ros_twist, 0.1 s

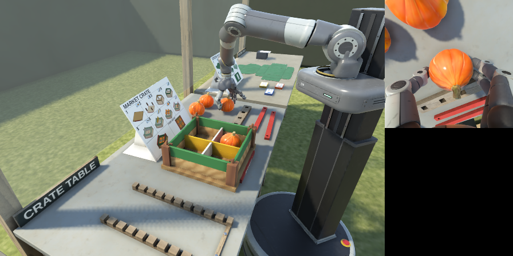R 227 -561 59, -6 1 -100, -96 -27 6, 92, tips 0 -53 177, 30 58 178, 0 62 178, -30 125 157. Base. Camera 832 663 677, -25 -83 -51, -95 30 -2

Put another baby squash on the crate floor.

twist: {linear: {x: 0.021, y: 0.025, z: 0.233}, angular: {x: 0.02, y: 0.00, z: 0.26}}
gripper: {position: 0.077}
thumb: {thumb_x: 0.000, thumb_y: 0.000, thumb_z: 0.000}
index: {index_x: 0.000, index_y: 0.000, index_z: 0.000}
middle: {middle_x: 0.000, middle_y: 0.000, middle_z: 0.000}
ring: {ring_x: 0.000, ring_y: 0.000, ring_z: 0.000}
cmd_vel: {linear: {x: 0.000, y: 0.000}, angular: {z: 0.00}}
